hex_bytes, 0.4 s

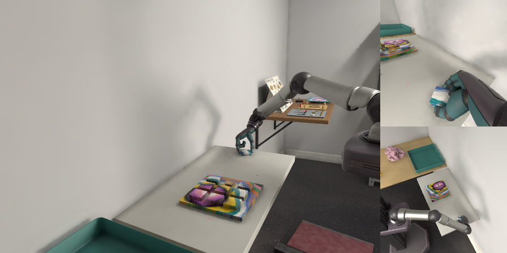R 262 507 1301, 2 83 -56, -100 0 -4, 31, tips 15 15 125, 15 77 125, 6 44 74, -10 40 66, -22 40 59. Camera 524, -2 26 96, 100 6 0

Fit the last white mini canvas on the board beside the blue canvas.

8DC81871C7EB853838DB080E8AA7E680E77B7E68008037D58008007D98088017EE
